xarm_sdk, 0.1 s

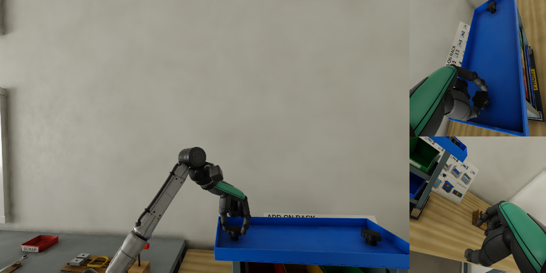R 472 -296 277, 33 5 -94, 93 13 34, 33, tips 15 14 125, 15 80 125, 6 43 74, -10 40 66, -21 39 60. L 570 224 361, 0 0 -100, -79 61 0, 8, tips -2 -31 124, 32 -64 126, 6 -45 70, -10 -42 62, -22 -41 56. Base. Head 30 -5. Camera 121 43 603, 87 50 1, 50 -87 -5
right.set_servo_cartesian([472.1, -296.1, 276.8, 160.3, -0.1, 97.8])
right.set_gripper_position(289)
right.move_thumb(15.0, 13.9, 124.8)
right.move_index(15.1, 79.7, 125.4)
right.move_middle(5.7, 43.4, 74.3)
right.move_ring(-9.7, 40.2, 65.9)
right.move_little(-21.1, 39.5, 59.7)
left.set_servo_cartesian([570.3, 224.4, 360.6, 180.0, 0.3, -127.9])
left.set_gripper_position(72)
left.move_thumb(-2.5, -31.0, 124.1)
left.move_index(32.1, -63.6, 125.8)
left.move_middle(6.1, -44.7, 69.7)
left.move_ring(-9.8, -41.6, 62.2)
left.move_little(-22.0, -40.6, 55.6)
base.move(0.0, 0.0, 0.0)
head.move(30.0, -5.0)

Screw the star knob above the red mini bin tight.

right.set_servo_cartesian([472.8, -295.8, 276.7, 160.4, -0.1, 97.8])
right.set_gripper_position(291)
right.move_thumb(14.8, 13.8, 124.3)
right.move_index(15.5, 79.7, 124.8)
right.move_middle(6.2, 43.4, 74.0)
right.move_ring(-9.8, 40.2, 65.7)
right.move_little(-20.8, 39.5, 59.7)
left.set_servo_cartesian([571.6, 224.6, 360.3, 180.0, 0.2, -127.9])
left.set_gripper_position(93)
left.move_thumb(-5.5, -29.0, 124.1)
left.move_index(35.1, -65.6, 125.8)
left.move_middle(6.1, -44.7, 69.5)
left.move_ring(-9.8, -41.6, 62.3)
left.move_little(-21.8, -40.6, 55.6)
base.move(0.1, 0.1, 0.0)
head.move(30.0, -4.9)
